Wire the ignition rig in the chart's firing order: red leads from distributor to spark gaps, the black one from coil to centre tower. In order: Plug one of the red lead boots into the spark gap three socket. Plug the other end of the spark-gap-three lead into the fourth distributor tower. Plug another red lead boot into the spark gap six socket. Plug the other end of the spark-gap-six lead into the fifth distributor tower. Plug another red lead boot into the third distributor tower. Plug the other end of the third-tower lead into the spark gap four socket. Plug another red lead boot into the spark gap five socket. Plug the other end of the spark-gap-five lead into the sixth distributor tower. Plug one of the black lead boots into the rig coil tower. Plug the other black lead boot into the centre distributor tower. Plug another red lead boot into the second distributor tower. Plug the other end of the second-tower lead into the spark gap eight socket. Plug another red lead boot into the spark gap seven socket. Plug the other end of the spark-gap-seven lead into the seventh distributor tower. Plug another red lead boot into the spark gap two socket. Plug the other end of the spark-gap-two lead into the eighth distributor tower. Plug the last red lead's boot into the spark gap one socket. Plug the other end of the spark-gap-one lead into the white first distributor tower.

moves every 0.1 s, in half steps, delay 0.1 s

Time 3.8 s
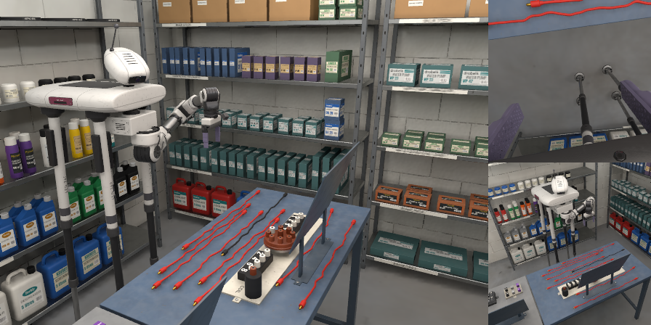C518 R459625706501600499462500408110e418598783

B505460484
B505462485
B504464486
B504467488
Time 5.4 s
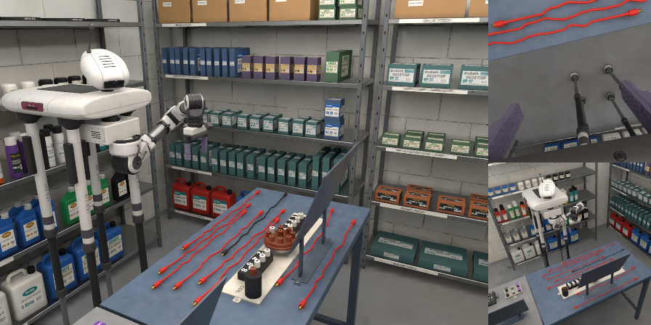C518 R447625664501600499454500411110e412598741

hold
R500500498
R500502494496498502500
R502504486490496504500
R502504478486496504500e500508504
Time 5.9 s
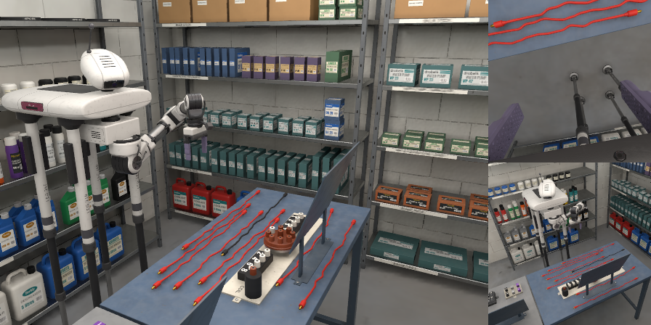C518 R447625663500600498454499411110e412598741

R502504472480494506500e498508504
R504504464474490510500e500514506
R506504456470488512500e502518506
R508500448464486514500e504522506
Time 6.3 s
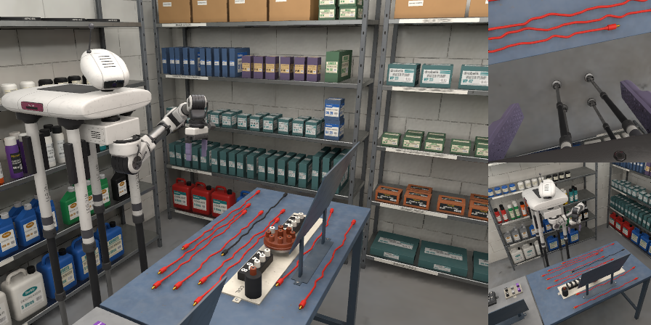C518 R448626657496599484459484410110e412601742

R510494442460482516500e504526508
R514486438456478520500e504528508
R520478436450476524500e502532510
R528468436446472526500e502536510
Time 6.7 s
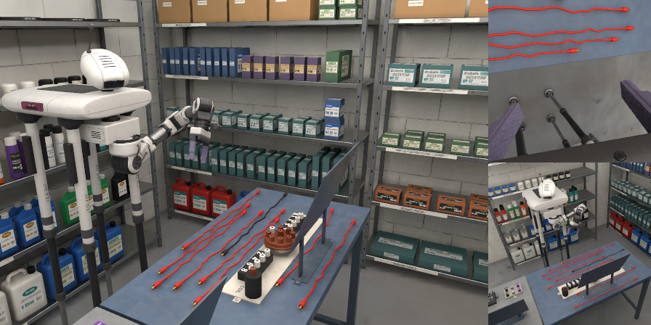C518 R451624643488586451477450417110e414607744

R538458438444466530500e502540510
R550450444442462534500e502540508
R566442454440460538500e504546508
R582436469438456540500e502548508
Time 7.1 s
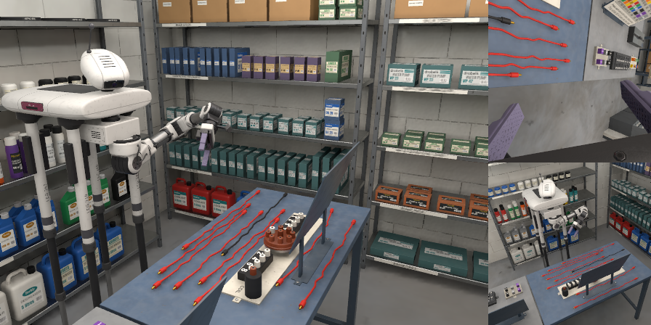C518 R458616632487560421506421439110e414613745

R600436483436454546500e500546508
R616440503436450550500e500548506
R634448525436446554500e502554504
R646464547436444556500
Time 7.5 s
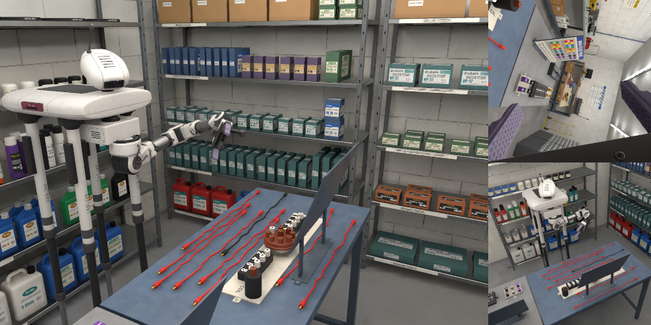C518 R479603628505517402547412488110e415623746

R658484569436442558500e500552502
R663508587438442562500e500544500
R665532605440440562500e498540500
R659556619446438562500
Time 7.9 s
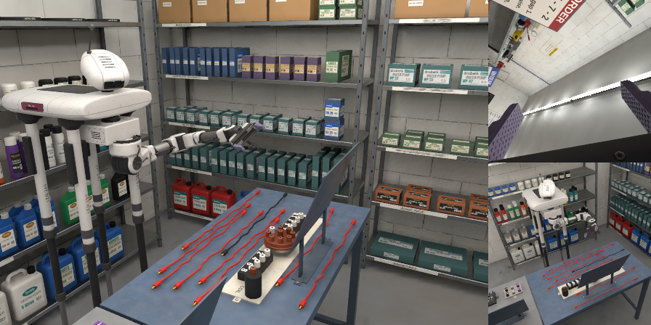C518 R516600645551480416570454554110e415635746

R649580627454436560500
R635596633462434558500e510504494
R619604635472432558500e518486490
R595608637482432558500e518470490
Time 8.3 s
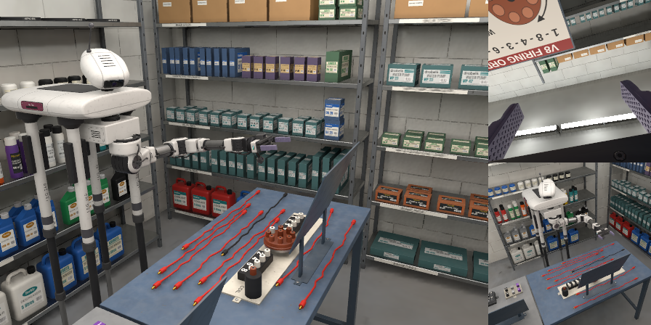C518 R543614669586485450550500587110e416637745

R569604634490434558500e522458488
R541598630496438558500e522446484
R517588620500442558500e522442482
R493572610504444558500e526438476
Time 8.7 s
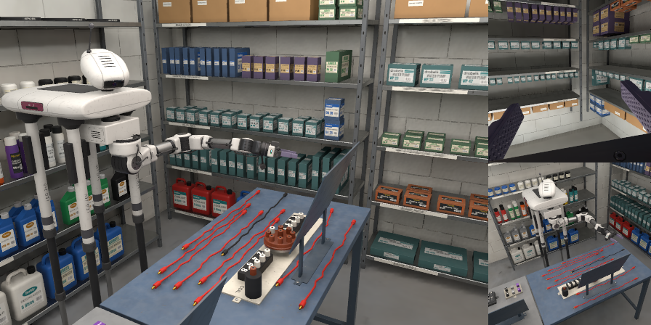C518 R558637697598522495500521598110e421630743

R473560594504448556500e524438474
R457548576504454554500e522440472
R448538556502458552500e524444468
R444528530498458548500e530448460
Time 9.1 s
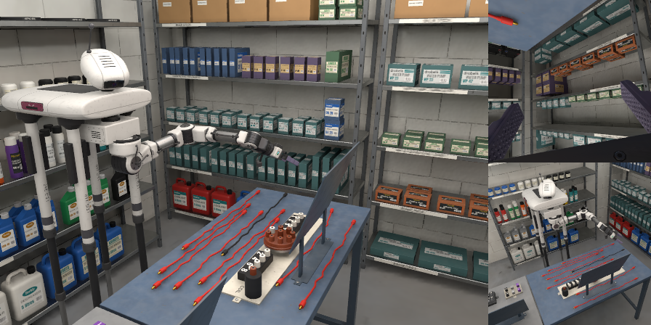C518 R552652719573561532454509588110e427615736

R446522504496458540500e536458454
R456520476496460532500e542470448
R470520454498462520500e544480444
R484518442500468508500e544490444
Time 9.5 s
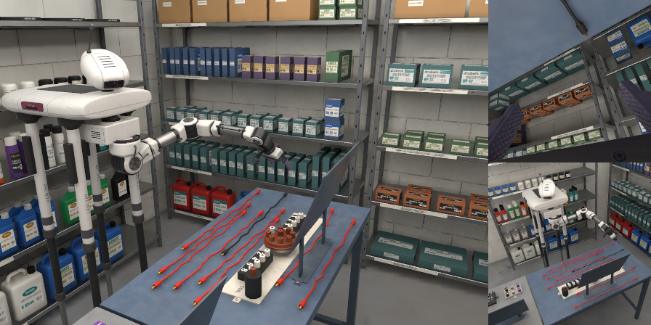C518 R543656719545577545432498573110e433609729

R494516442500474500500e538500452
R500514446500480496500e532502458
R504512454500484494500e526502464
R504510462500488494500e520504472
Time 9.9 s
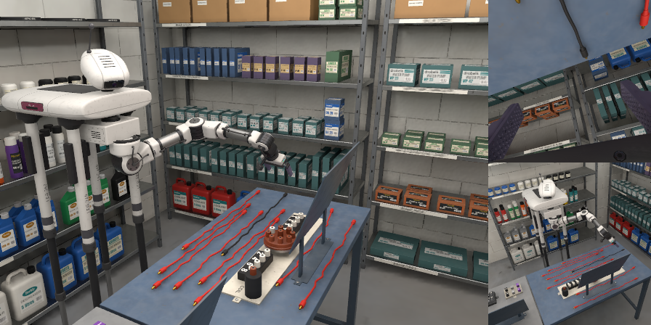C518 R541661706533578553418497557110e442608718

R502508470500490496500e516506478
R502506478500494496500e510500484
R502504488500496496500e506498490
Re502498496
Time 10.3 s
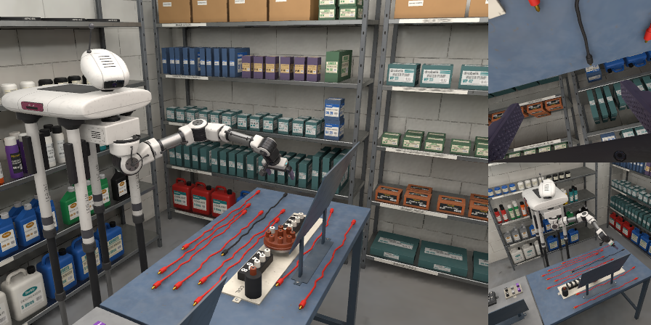C518 R542662700533577555414500551110e445609714

R500500498
hold
hold
R504518494504500500460
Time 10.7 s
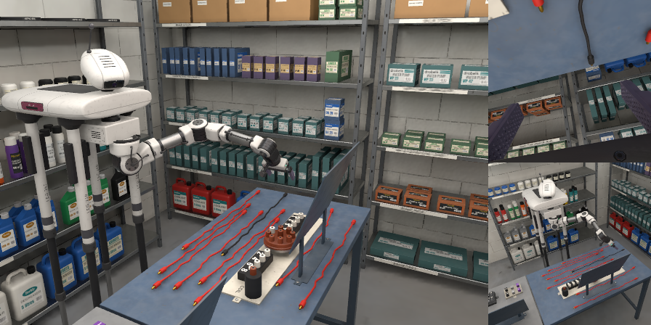C518 R542662700533577555414500550110e445609714

R508538486506500498460
R510560478508500496460
R510572474510502494500
R502580472508502494460
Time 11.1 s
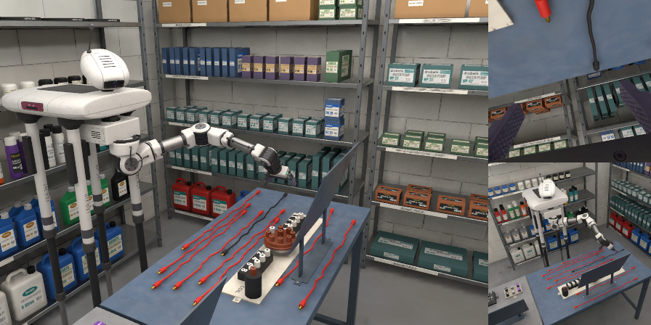C518 R543672697534573559414499550100e447613711

R494578472504500496460
R492566478502500500460e512528484
R492548482500500500468
R494526490500500500500
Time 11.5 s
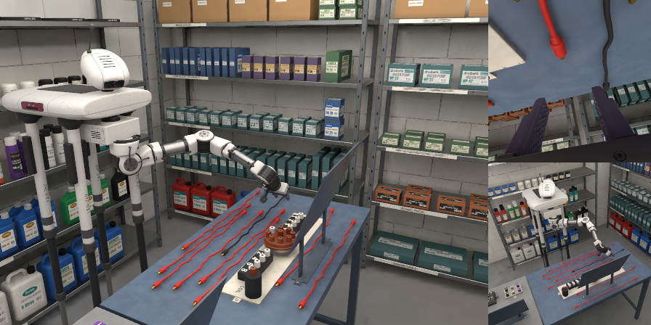C518 R542688691536571561414500551035e451622707

hold
hold
hold
R502516502500500500495
R504532504
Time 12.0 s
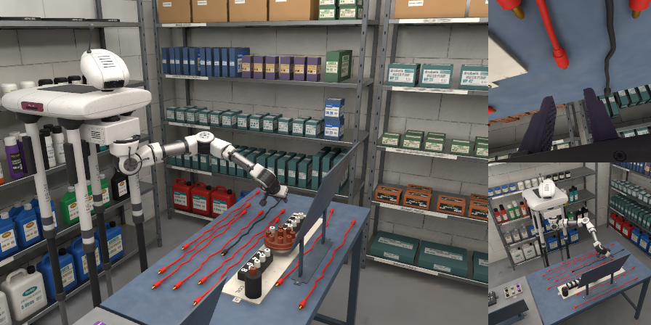C518 R542689690536571561414500551027e451623707

R504542504
R504540504
R504538504
R504536502
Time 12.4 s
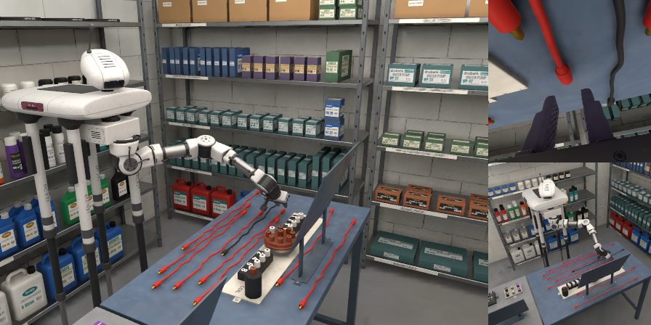C518 R543698691535571561414499551027e452629706

R502530500
R500524500
R500512502
hold
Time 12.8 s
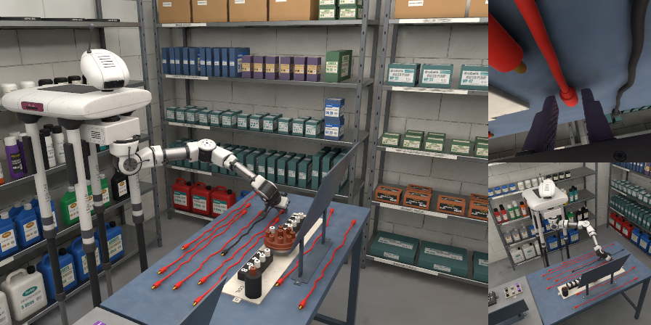C518 R543704692536571561414499551027e453632705

hold
R500500500500500500473
hold
hold
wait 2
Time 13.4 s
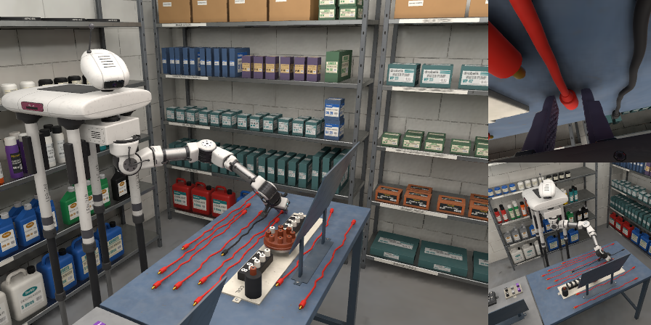C518 R543704692536571561414499551017e453632705

hold
hold
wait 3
R500476500
R500448498498498500500e494466508
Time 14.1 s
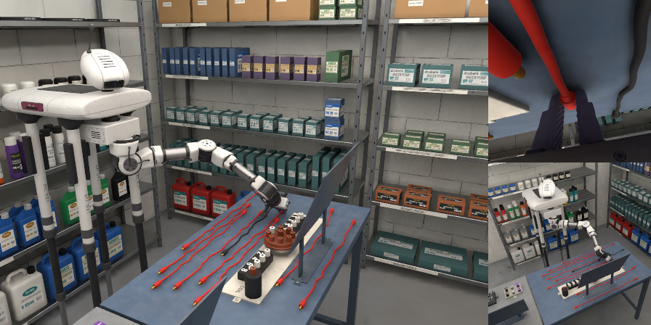C518 R543702692536571561414499551015e452631706

R498426496492494498500e494456510
R494418490486488496500e490458514
R492430486478482494500e490466514
R492448482472478492500
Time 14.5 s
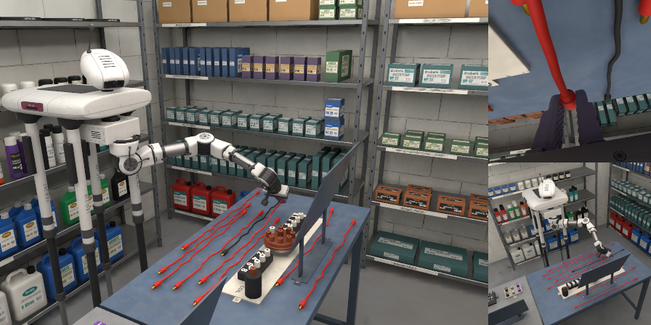C518 R542686690533575556410507543015e451622708

R490462480470478492500
R490466480468478492500
R490470480468478492500
R492472480470478492500
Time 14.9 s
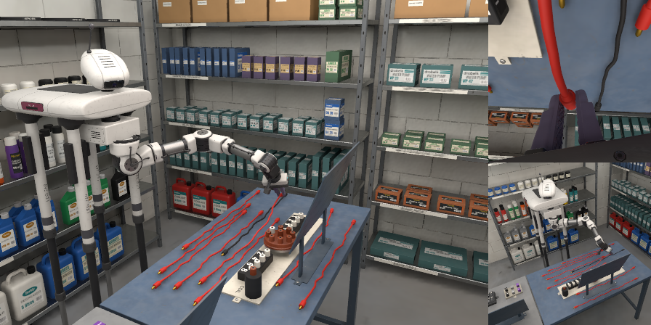C518 R541679686531584545406520527015e449621711

R492476480470476492500
R492476478468476492500
R492478478468478492500
R494478478470478492500
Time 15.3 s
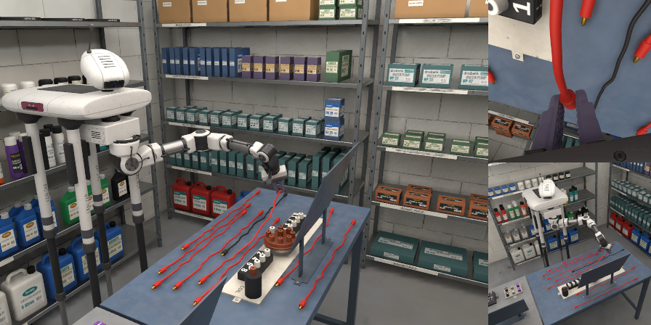C518 R539673681530591528405531502015e446622716

R496480478470478492500
R496482478470478492500e490506518
R496484478468478492500e488506520
R496484474468478492500
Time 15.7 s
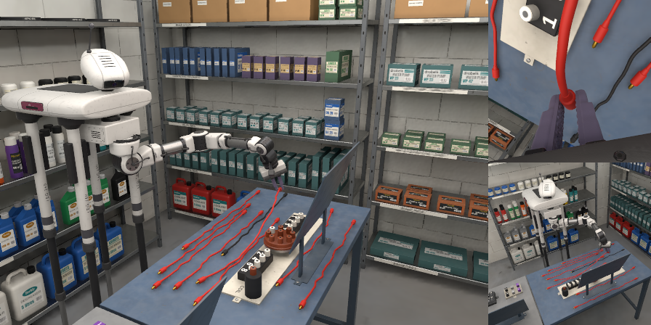C518 R538669676533594512409535479015e444623720

R498486476468478492500
R500486476470478492500
R500490476470478492500
R500490476468478492500
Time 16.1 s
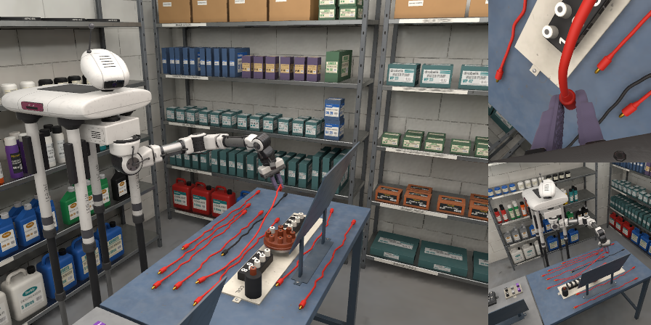C518 R538667672537593499415534459015e442626723

R502492474468478492500
R504494476470476492500
R504494474470476492500
R504494474468478492500
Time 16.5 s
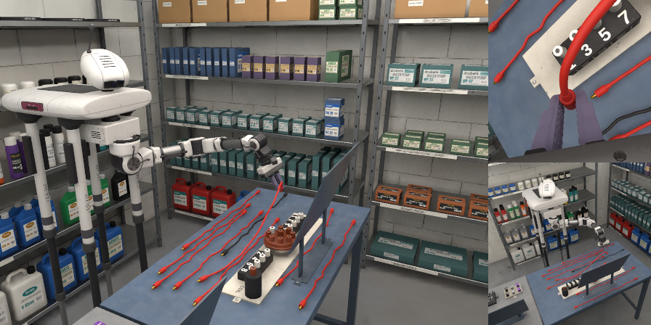C518 R538665665546587484428526436015e439634726

R506496474468478490500e486532514
R508498474468478490500e488528512
R510498472470478492500e490536506
R516502470470478492500e496540498
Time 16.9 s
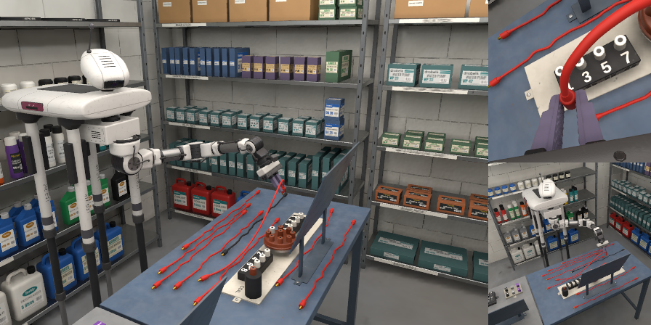C518 R540664660555579473442514420015e437641728

R528508464468478492500e504538488
R538516460470480492500
R552524460482486494500
R560532464
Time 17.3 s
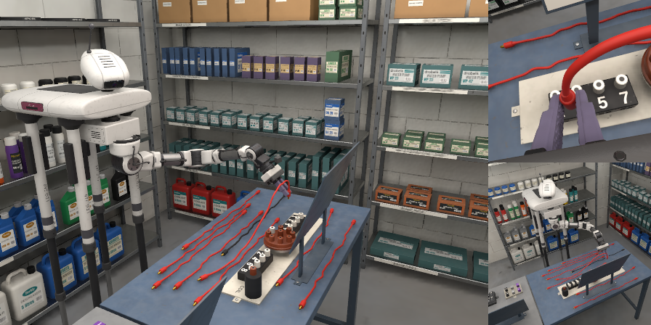C518 R549667652564570467454501411015e440648723

R548536472
R530534484500500500500
R512522494
hold
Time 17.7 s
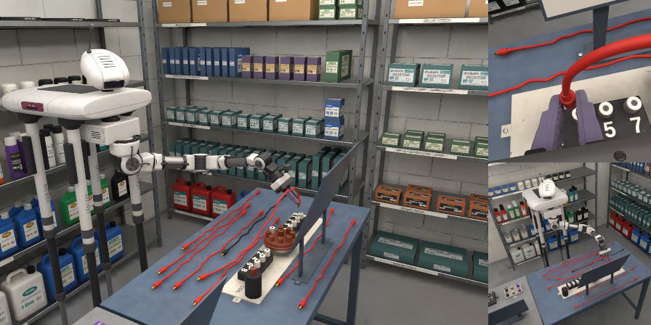C518 R556674648564570467454500411015e444650717

R500500500
hold
hold
hold
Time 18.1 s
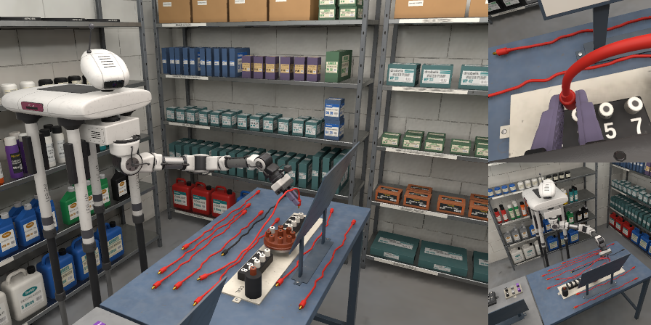C518 R556674648564570467454500411015e444651716

R500502500
R498514502498500498500e496504506
R496528502
R496532504498500496500
R496532502
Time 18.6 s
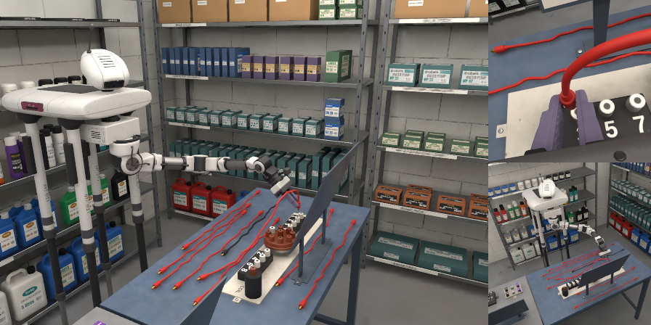C518 R555679649565568467454500411015e443653718

R498526502498500498500
R500518500
R500514500
R500512500
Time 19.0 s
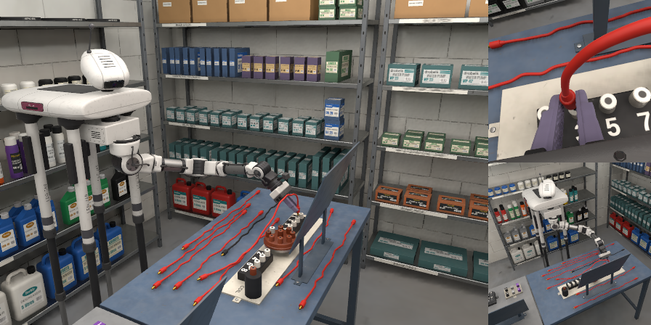C518 R555683649566567466454500411015e441657718

R498510502
R496508502
R500506500
R504506498
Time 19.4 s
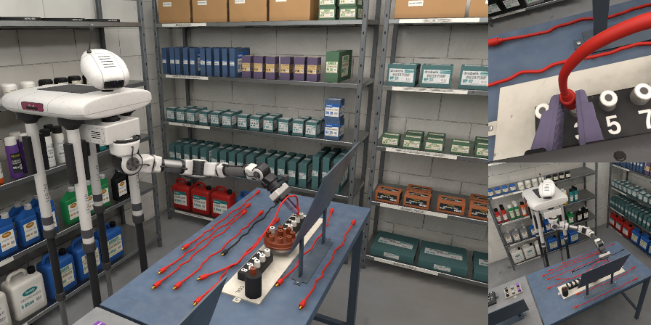C518 R555685649566567466454500411015e441658718

R504508498
R502510500
R500510500
hold
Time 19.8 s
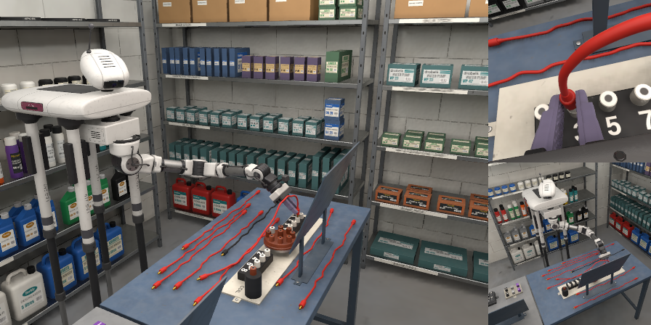C518 R555685649566567466454500411015e441658718

hold
R500520502500500500500
R500528502
R504532504502500504500
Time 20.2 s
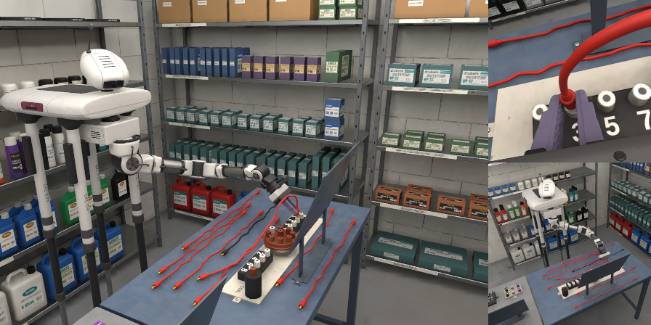C518 R555686648567565465454500411015e440659718

R504526504506500510500
R504524502508498512500
R504524502508498514500
R506522504508498514500e516478486
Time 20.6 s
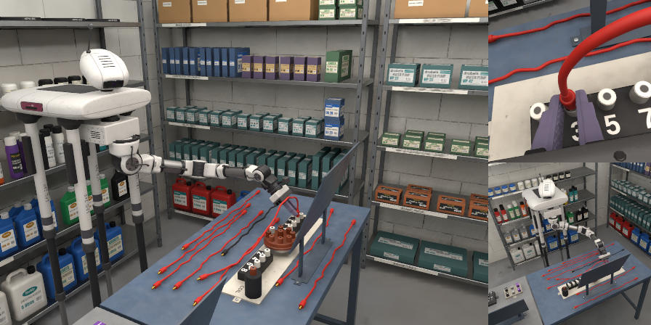C518 R555687648564569466454500411015e441659717

R504514504508498512500
R504508504504498506500
R502502504502498500500
R502498504500500496500
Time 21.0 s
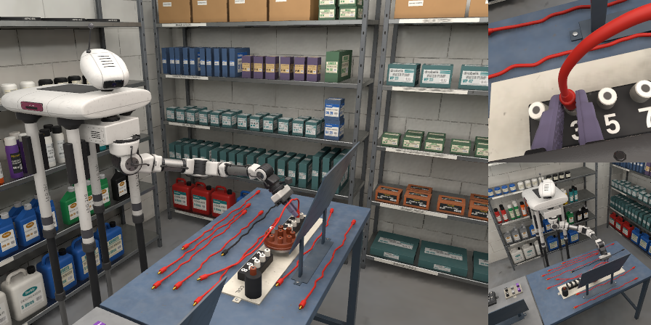C518 R555688648561572468454499411015e443656715

R502494504498500496500
R502494506498498496500
hold
hold
